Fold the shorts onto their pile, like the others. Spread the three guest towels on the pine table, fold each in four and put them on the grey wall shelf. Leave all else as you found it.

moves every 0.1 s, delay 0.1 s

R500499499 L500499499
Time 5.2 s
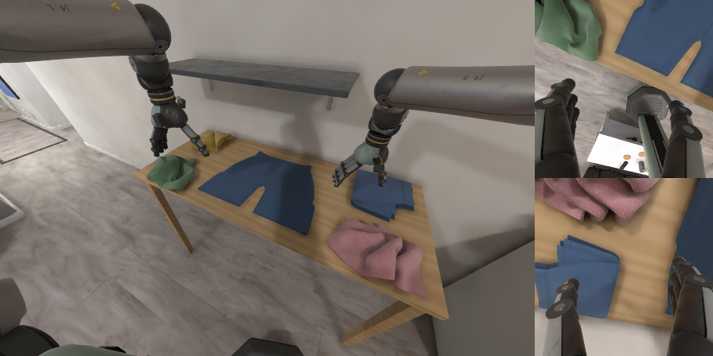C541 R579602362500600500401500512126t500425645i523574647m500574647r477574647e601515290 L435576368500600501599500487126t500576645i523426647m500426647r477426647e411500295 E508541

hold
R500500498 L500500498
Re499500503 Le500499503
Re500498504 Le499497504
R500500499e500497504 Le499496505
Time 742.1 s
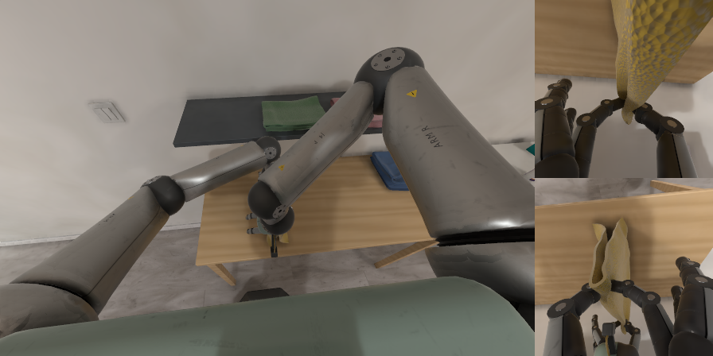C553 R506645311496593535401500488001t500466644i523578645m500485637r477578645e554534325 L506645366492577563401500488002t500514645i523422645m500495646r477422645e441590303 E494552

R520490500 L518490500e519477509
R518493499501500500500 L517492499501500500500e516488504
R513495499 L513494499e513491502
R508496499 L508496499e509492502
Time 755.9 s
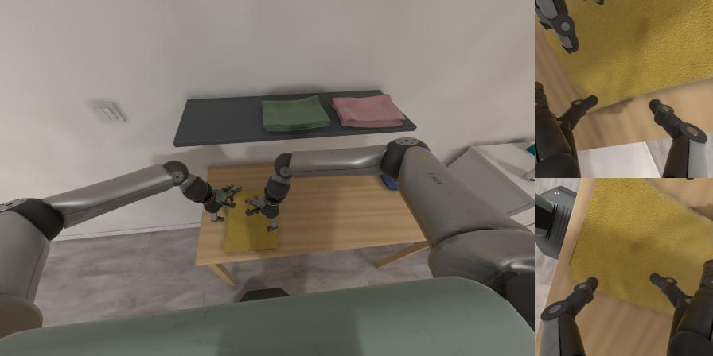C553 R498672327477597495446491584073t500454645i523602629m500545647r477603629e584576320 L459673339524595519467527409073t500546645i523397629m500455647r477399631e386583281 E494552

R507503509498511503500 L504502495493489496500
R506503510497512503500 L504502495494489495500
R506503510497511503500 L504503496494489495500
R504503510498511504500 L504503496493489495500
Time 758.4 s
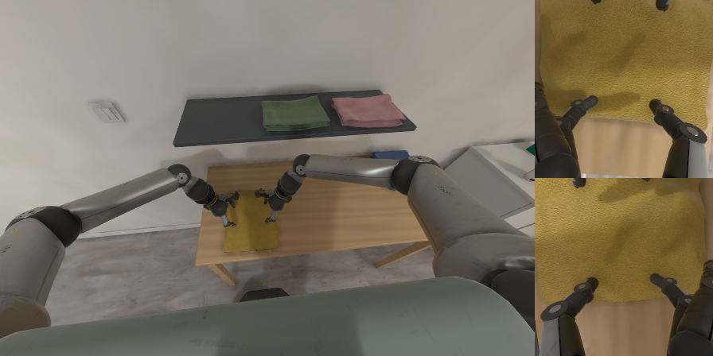C553 R501680340463593498489498599073t500454645i523602629m500545647r477603629e592585314 L465680336537593506512502401073t500546645i523397629m500455647r477399631e389590280 E494552

R499508498 L503508500
R500507499 L501507499
R500505499 L500506498
R501505499 L500505498
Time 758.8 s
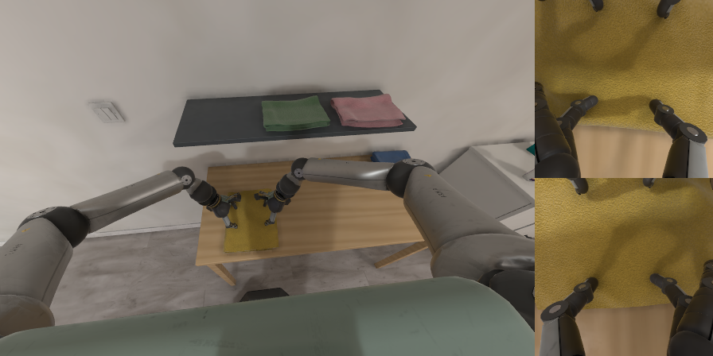C553 R500684339463593497489499599073t500454645i523602629m500545647r477603629e590587314 L466684336537593505512501401073t500546645i523397629m500455647r477399631e391592281 E494552

R501504499 L500504499
R500503499 L500503500
Re497498502 Lt500501500
R501502498 L500501499
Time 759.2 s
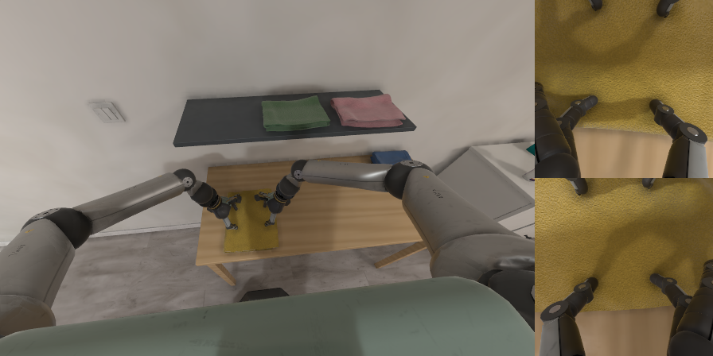C553 R500686340463593497489499599073t500454645i523602629m500545647r477603629e590588314 L466686336537593506512501401073t500546645i523397629m500455647r477399631e392593281 E494552

hold
Rt500499500m500500499
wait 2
Rt500503500m500496500 Lt500497500m500504500r500498498
R501501499t500505500m500494501 Lt500495500m500505500
Lm500505500
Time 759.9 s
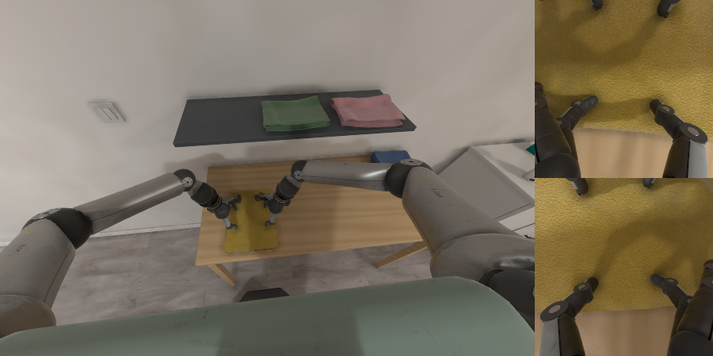C553 R500686340463593497489499599073t500454645i523602629m500545646r477603629e589587314 L466686336537593506512501401073t500546645i523397629m500456646r477400631e392593281 E494552

Rt500505500m500495500 Lt500495500m500505500
Rt500505500m500495500 Lt500495500m500505500
Rt500505500m500495500 Lt500495500m500505500
Rt500505500m500495500 Lt500495500m500505500
Rt500505500m500495500 Lt500495500m500505500
Rt500505500m500495500 Lt500495500m500505500
Rt500505500m500495500 Lt500495500m500505500
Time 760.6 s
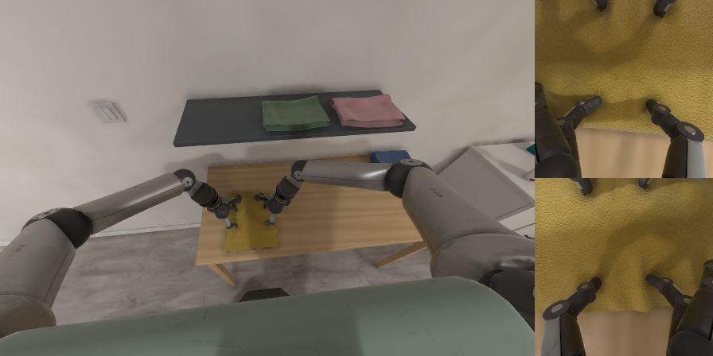C553 R500686340463593497489499599061t500460645i523602629m500539646r477603629e589587314 L466686336537593506512501401060t500539645i523397629m500462646r477400632e392593281 E494552

Rt500505500m500495500 Lt500495500m500505500
Rt500505500m500495500 Lt500495500m500505500
Rt500505500m500495500 Lt500495500m500505500
Rt500505500m500495500 Lt500495500m500505500
Rt500505500m500495500 Lt500495500m500505500
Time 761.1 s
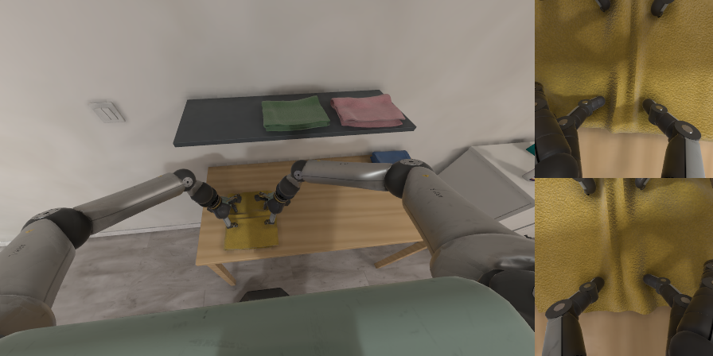C553 R500686340463593497489499599053t500464645i523602629m500535646r477603629e589587314 L466686336537593506512501401051t500535645i523397629m500466647r477400632e392593281 E494552

Rt500505500m500495500 Lt500495500m500505500
Rt500505500m500495500 Lt500495500m500505500
Rt500505500m500495500 Lt500495500m500505500
Rt500505500m500495500 Lt500495500m500505500
Rt500505500m500495500 Lt500495500m500505500
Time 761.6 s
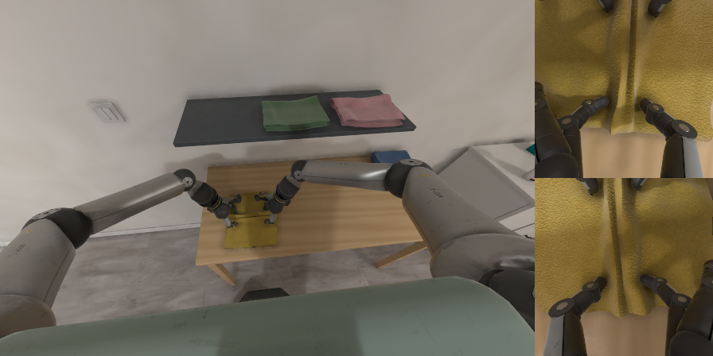C553 R500686340463593497489499599045t500467645i523602629m500531647r477603629e589587314 L466686336537593506512501401042t500531645i523397629m500471647r477400632e392593281 E494552

Rt500505500m500495500 Lt500495500m500505500
Rt500505500m500495500 Lt500495500m500505500
Rt500505500m500495500 Lt500494500m500505500
Rt500505500m500495500 Lt500494500m500505500
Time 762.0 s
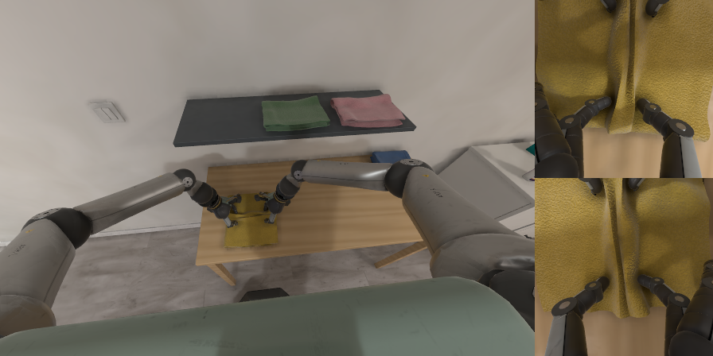C553 R500686340463593497489499599037t500471645i523602629m500526647r477603629e589587314 L466686336537593506512501401034t500526645i523397629m500475647r477400632e392593281 E494552

Rt500505500m500495500 Lt500494500m500505500
Rt500505500m500495500 Lt500494500m500506500
Rt500505500m500495500 Lt500494500m500506500
Rt500505500m500495500 Lt500494500m500506500
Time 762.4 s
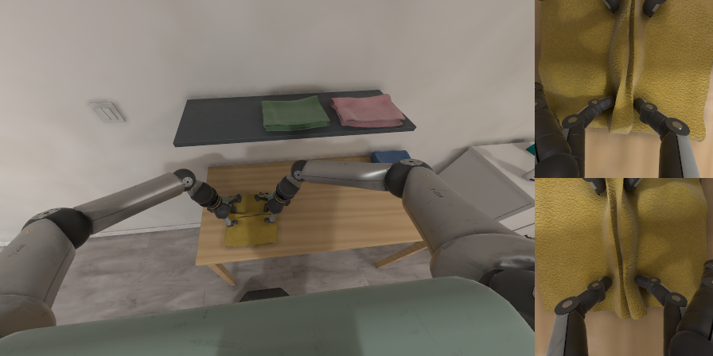C553 R500686340463593497489499599029t500475645i523602629m500522647r477603629e589587314 L466686336537593506512501401025t500521645i523397629m500479647r477400632e392593281 E494552

Rt500505500m500495500 Lt500494499m500506499
Rt500506500m500494500 Lt500493499m500507499
Rt500506500m500494500 Lm500507499
Rt500506499m500494499 Lt500498499m500503499
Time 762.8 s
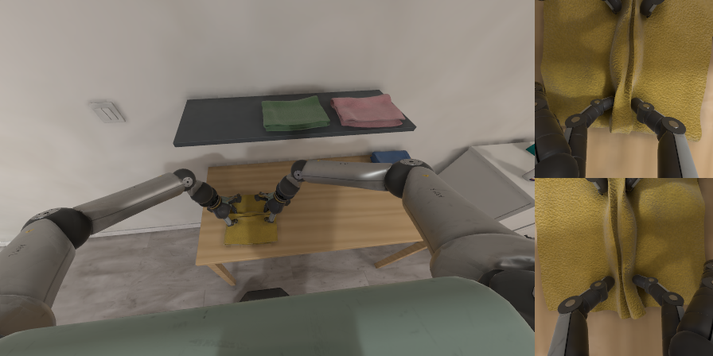C553 R500686340463593497489499599023t500478645i523602629m500519647r477603629e589587315 L466686336537593506512501401018t500517645i523397629m500482647r477400631e392593281 E494552

Rt500502499m500493499 Lt500489496i500503502m500518493r500499499
Rt500506498m500491497 Lt500480490i500506505m500532484r500502502
Rt500515494i500496504m500477490r500497502 Lt500473486i500506505m500540476r500505504
Rt500525489i500494505m500465481r500494505 Lt500476487i500506505m500537477r500507505
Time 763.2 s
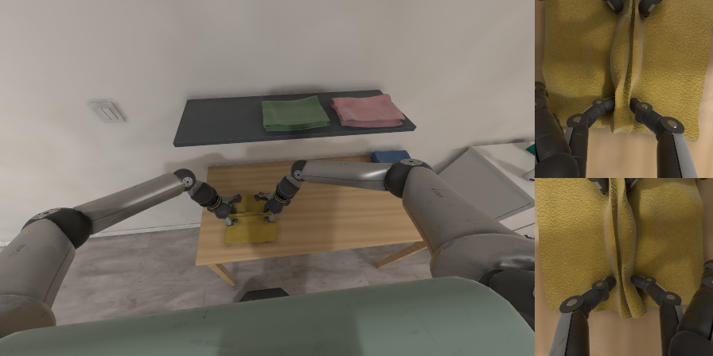C553 R500686340463593497489499599019t500480645i523602629m500517647r477603629e589587314 L466686336537593506512501401011t500514644i523400631m500485647r477401632e392593281 E494552

Rt500526487i500494505m500464478r500494505 Li500506505m500536478r500507505
Ri500494505m500465478r500494505 Li500507505r500507505
Rt500523488i500494505r500494505 Li500507504r500507504
Ri500493505r500493505 Li500507504r500507504
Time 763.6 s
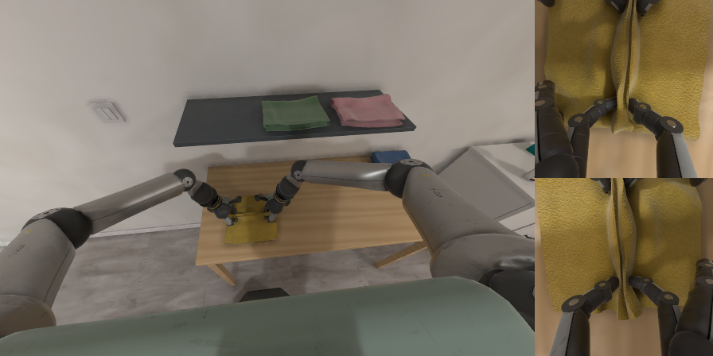C553 R500686340463593497488499599009t500486643i523596634m500512646r477596634e589587314 L466686336537593506512501401007t500512643i523407637m500487646r477408638e392593281 E494552

Rt500522489r500493505 Li500507504r500506504
Rr500496503 Li500507504r500507504
Ri500496503r500496503 Li500507504
Ri500495503r500498501 Li500506503r500504502
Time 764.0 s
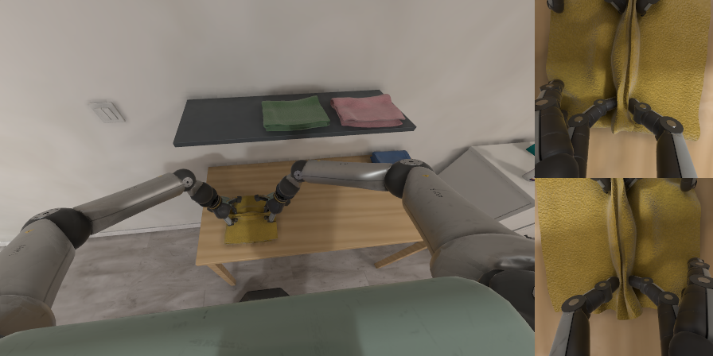C553 R500686340463593497488499599008t500486643i523590639m500512646r477590639e589587314 L466686337537593506512502401007t500512643i523414641m500487646r477412640e392593281 E494552

Ri500496502 Lr500505503
Ri500499500 Li500503501
Ri500499501
Ri500496502 Lr500504502
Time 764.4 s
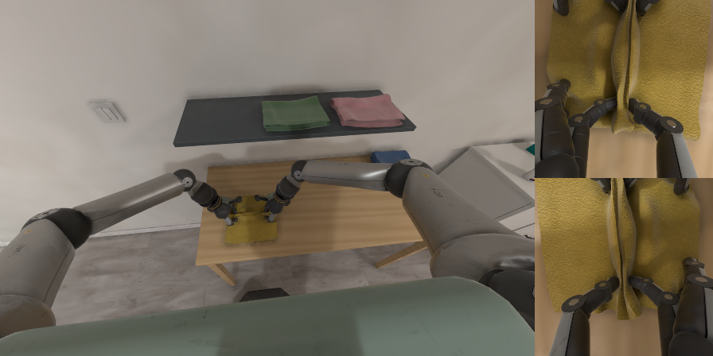C553 R500686340463593497488498599008t500486643i523585642m500512646r477587641e589587314 L466686337537593506512502401007t500512643i523421645m500487646r477414641e392593281 E494552

R501501499i500497502
R501500499i500501499 L500500498
R501498499i500500499 L500497498r500505502
R501495498i500500499 L499495497r500505503
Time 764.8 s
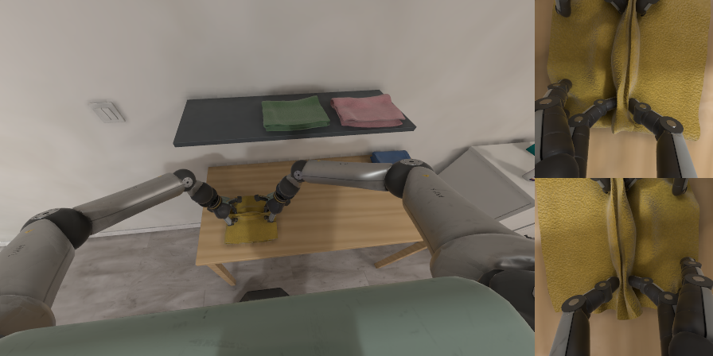C553 R500686340463593497488498599008t500486643i523583643m500512646r477586642e589587314 L466686337537593506512502401007t500512643i523422645m500487646r477414641e392593281 E494552

R501491498i500498501 L500492496r500505503
R501488498i500495502 L500488496r500505502
R501487497 L500486496r500502501
R501486497 L501485496r500501500
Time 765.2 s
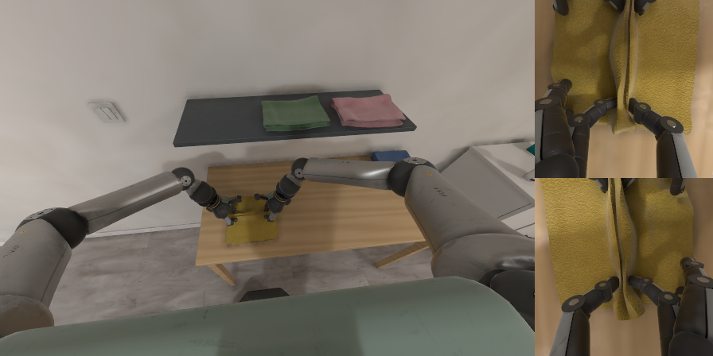C553 R500682339463593497488499599008t500486643i523582644m500512646r477584643e591585314 L466683335537593506512501401007t500512643i523422645m500487646r477420644e391592280 E494552

R501485496 L500485496r500501500
R501485496 L500485495
R501483495 L501483493
R502481494 L501481493
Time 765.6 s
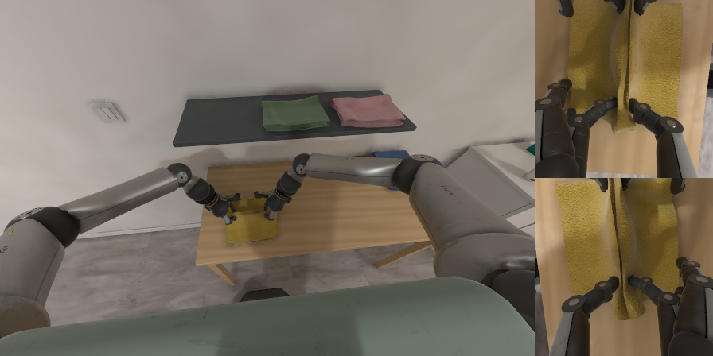C553 R501676337463593497489499599008t500486643i523578645m500512646r477584643e593583314 L467676334537593506512501401007t500512643i523422645m500487646r477422645e388589280 E494552

R503480492 L502480492
R504480491e507489501 L503479491e496490502
R504478491e506487502 L503479491
R504477491 L503478491
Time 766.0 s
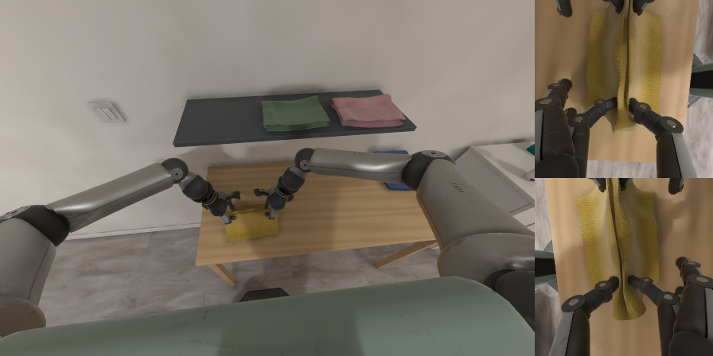C553 R501669335463593497489499599008t500486643i523578645m500512646r477584643e596579315 L467669331537593506513501401007t500512643i523422645m500487646r477422645e386586279 E494552

R503477491 L503477490
R503477490 L503476490
R504476490 L503476490
R504475490 L503475490
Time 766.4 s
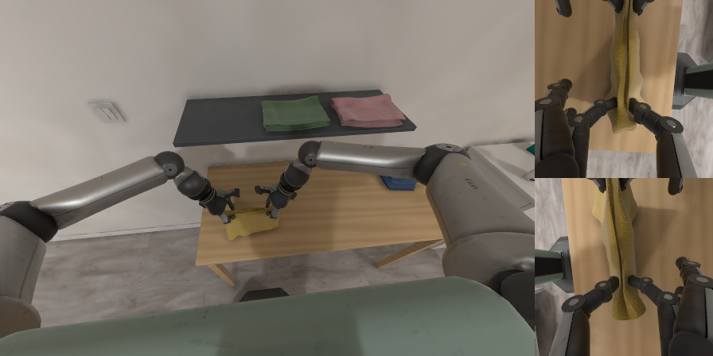C553 R503658331463593497489499599008t500486643i523578645m500512646r477584643e600574315 L469658327537593506513501401007t500512643i523422645m500487646r477422645e384582279 E494552

R503474491 L503474490
R503474492 L503474492e498485505
R503473493 L502474493e497477507
R503471495500499500500 L502472495500501500500e498475508
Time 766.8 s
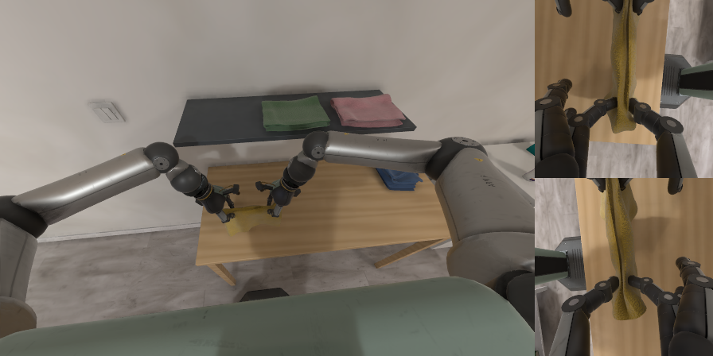C553 R504648328463593497489499599008t500486643i523578645m500512646r477584643e603570314 L470648323537593506513501401007t500512643i523422645m500487646r477422645e382577280 E494552

R502471496500498500500 L502471496500502500500e499473508
R502469497500498500500 L502469496500503500500e499472507
R503469497500498500500 L502468497e501472507
R503468497500498500500 L502468497499502500500e501472506
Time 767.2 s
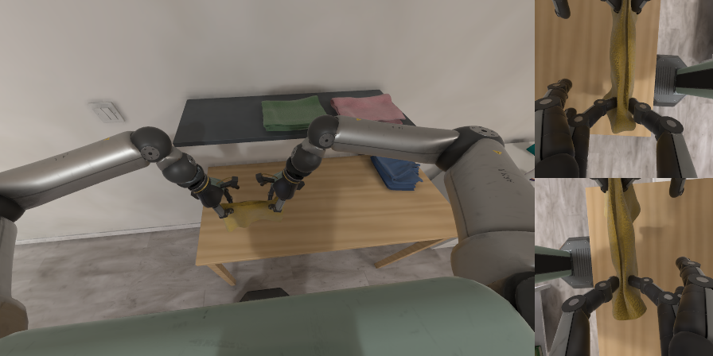C553 R505634326463593497487498599008t500486643i523578645m500512646r477584643e604563315 L471634322537593505510502401007t500512643i523422645m500487646r477422645e381565283 E494552

R502468497500498500500e501475502 L502468497500503500500e501468506
R501468498500497500500e501469501 L501469497e500471503
R501468499500497500500e500473501 L500468498500502500500e500470500
R500468498500498500500m500466479e498477500 L500468499500503500500e501473500
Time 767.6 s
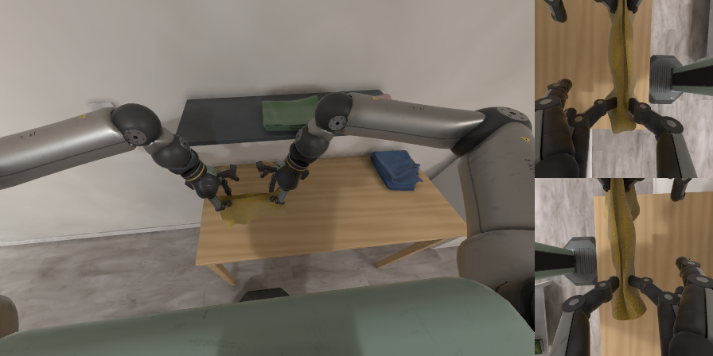C553 R506620325463593496483498599008t500486643i523578645m500512645r477584643e605552315 L472620321537593504507502400007t500512643i523422645m500487646r477422645e380552284 E494552

R500468499500498500500e499474499 L500469499500503500500e502479500
R501468499500497500500e499474498 L500468499500502500500e501476498
R501468499500497500500e499478497 L500468499500502500500e502473498
R500468499500498500500e499475496 L500469499500503500500e504478499
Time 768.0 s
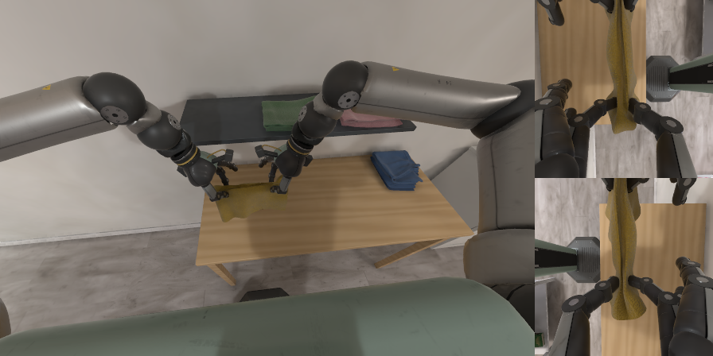C553 R506608325463593495480498598008t500486643i523578645m500512645r477584643e605541314 L472608321538593503504502400007t500512643i523422645m500487646r477422645e380541283 E494552

R500468499501498500500e499473495 L500469499501503500500e503478497
R500469499501497500500e499478495 L500469499501502500500e503475495
R500469499e498483496 L499469500501501500500e503477495
R499469501501500501500e498478494 L499469501e503481495
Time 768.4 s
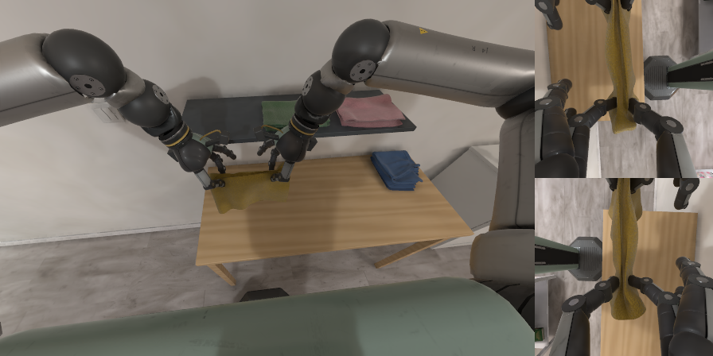C553 R506593325463593494477497597008t500486643i523578645m500512645r477584643e605530312 L472593321538593503500503400007t500512643i523422645m500487646r477422645e381530281 E494552

R498469503502500501500e497474492 L498468503502500500500e503477493
R497469504502500500500 L496469504e503478492
R496470506502501500500 L495470506502499500500e504480493
R495472507502501501500 L495473507502499500500e504480492
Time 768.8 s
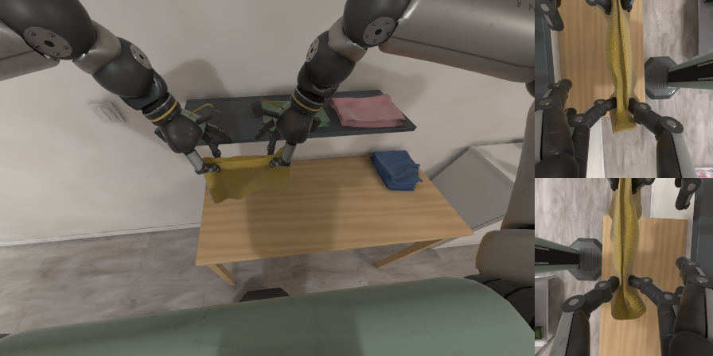C553 R505580327463593496477495597008t500486643i523578645m500512645r477584643e604520310 L471579323538592505500505400007t500512643i523422645m500487646r477422645e382521278 E494552

R494476508502500501500e492480495 L494477508502500500500e504482492
R493480509502500500500e490480495 L492481509502500500500
R491483511502501500500e487486499 L490483510502499500500
R487485513503501501500 L487484513502499500500e502488493
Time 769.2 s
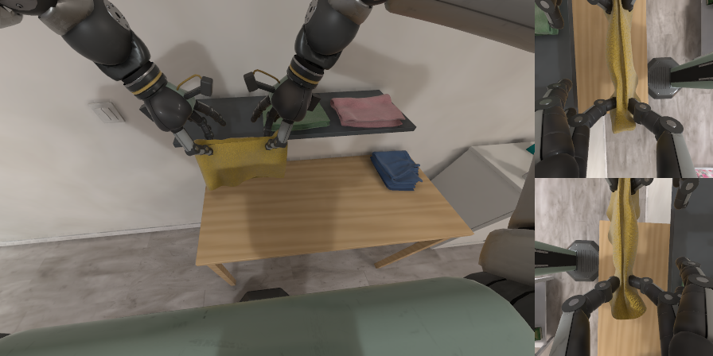C553 R502569331462592499478492597008t500486643i523578645m500512646r477584643e600513308 L468569327538592508501508400007t500511643i523422645m500487646r477422645e383514274 E494552

R485487515 L485487515502499500500e502487492
R485489516502501500500 L484490515503499500500e501493495
R484492516503501500500 L484493516
R485496515503501501500 L484496516502499501500
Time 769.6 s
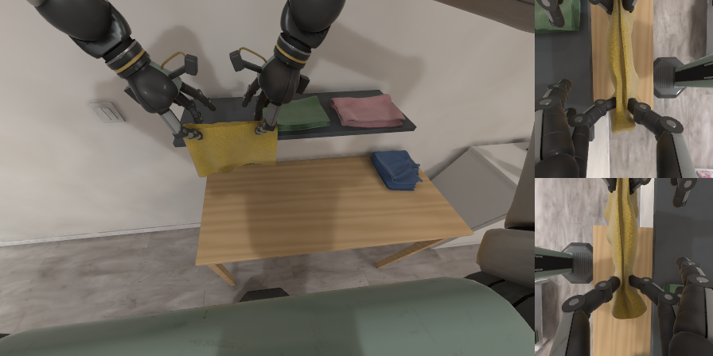C553 R497564337461592502479490597008t500486643i523578645m500512646r477584643e593508309 L463564333538592511503511401007t500511643i523422645m500487646r477422645e383510271 E494552

R487499515502502501500 L486498515502498501500e502498500
R488499515502502501500 L487499515502498500500e502494497
R488499514502502501500 L488499514502498500500e502494497
R489499512502502500500 L489498512502498500500
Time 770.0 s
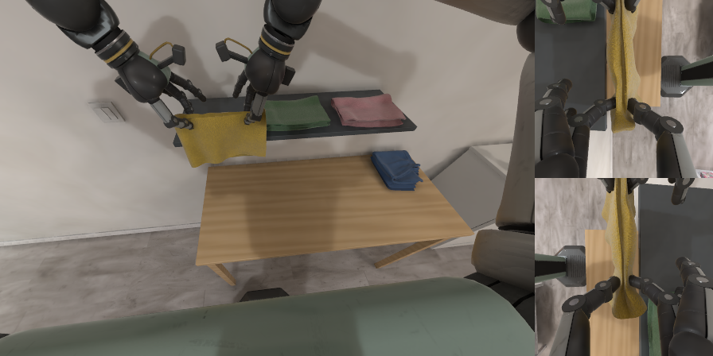C553 R489563345461592506482486597008t500486643i523578645m500512646r477584643e586507311 L455563341537592514505513401007t500511643i523422645m500487646r477422645e384508270 E494552

R492499510502501500500 L492499509
R494499507502501501500 L494499507501499500500
R498500504m500465478 L497499504
hold
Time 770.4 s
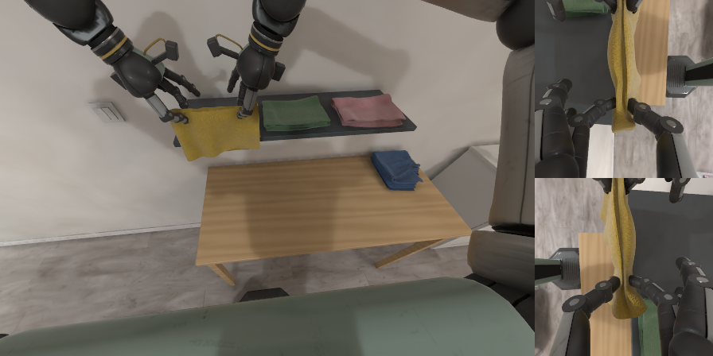C553 R485562350461592508484484597008t500486643i523578645m500512646r477584643e581507312 L451563346537591517507515401007t500511643i523422645m500487646r477422645e384508270 E494552

hold
hold
hold
hold
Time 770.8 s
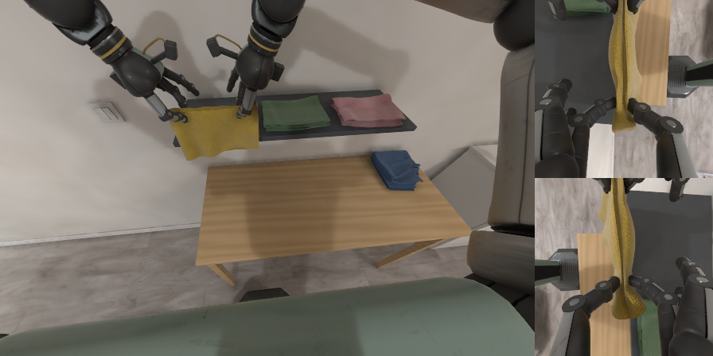C553 R484563351460591509485484597008t500486643i523578645m500512646r477584643e581507312 L451563346537591517508515401007t500511643i523422645m500487646r477422645e384508270 E494552

R501499499
hold
hold
hold
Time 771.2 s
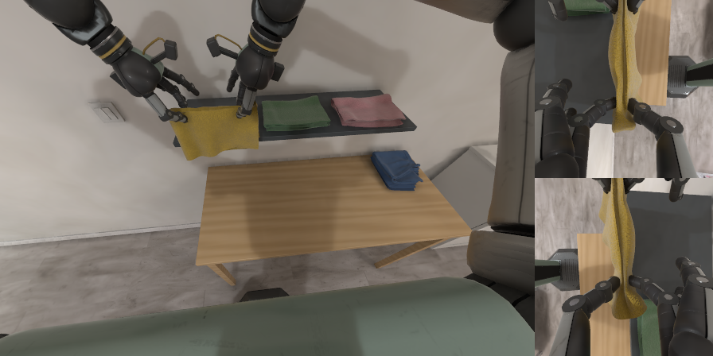C553 R484563351460591509485484597008t500486643i523578645m500512646r477584643e581507312 L451563346537591517508515402007t500511643i523422645m500487646r477422645e384508270 E494552

hold
hold
hold
hold
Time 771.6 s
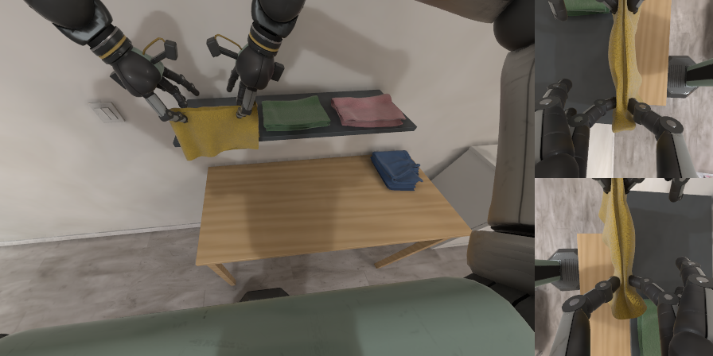C553 R484563351460591509485484597008t500486643i523578645m500512646r477584643e581507312 L451563346537591517508515402007t500511643i523422645m500487646r477422645e384508270 E494552

R501500502 L500500502
R500500505501501500500 L500500505501499501500
R500502509501502500500 L500502509502498501500
R500503513502502500500 L499503513502498500500
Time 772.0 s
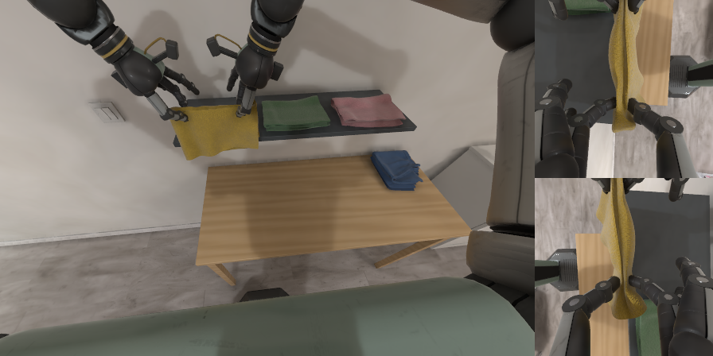C553 R484563353460591510485483598008t500486643i523578645m500512646r477584643e580507313 L450563348536591518509516402007t500511643i523422645m500487646r477422645e385508271 E494552

R500504516502502500500 L499504516502498500500
R499504518502502501500 L499504518502498500500
R499505518503502501500e493502503 L499505518503498500500
R500506518503502500500 L499506517503498500500
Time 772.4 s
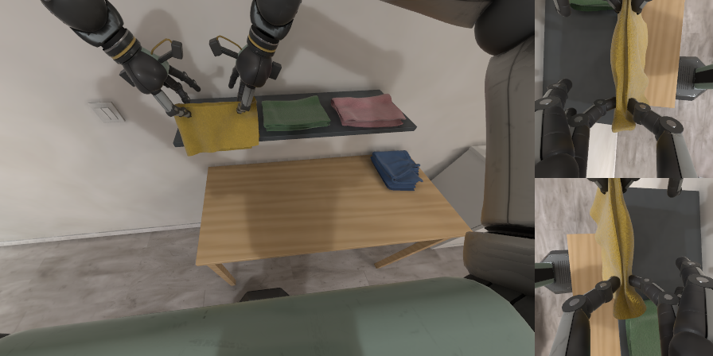C553 R483565360460591513488481598008t500487643i523578645m500512646r477584643e578509314 L449565356536591522512519402007t500511643i523422645m500486646r477422645e386509274 E494552

R500506517503503500500 L499506517503498500500
R499508517503503501500 L499508517503497500500e507502509
R499509517503503501500 L499509517503497500500
R500509517503503501500 L499508517503498501500
